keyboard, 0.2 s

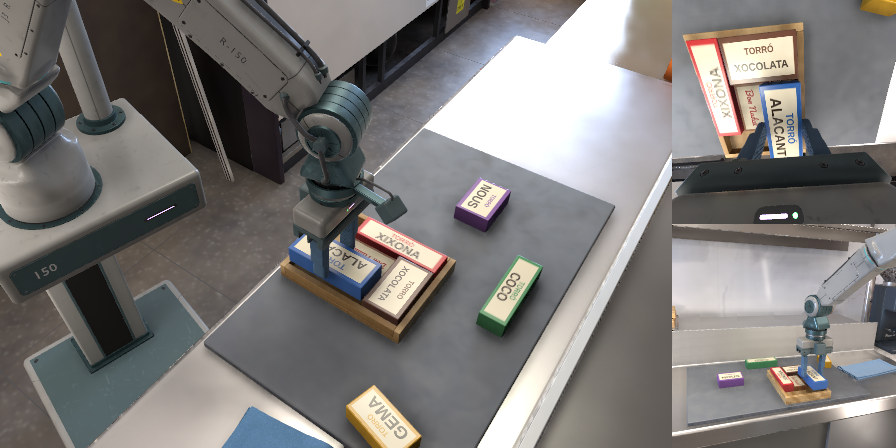R -8 607 526, -1 100 1, -59 0 -81, 50. Camera 680, -1 72 69, 100 1 0

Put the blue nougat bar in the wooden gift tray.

> f4 x10
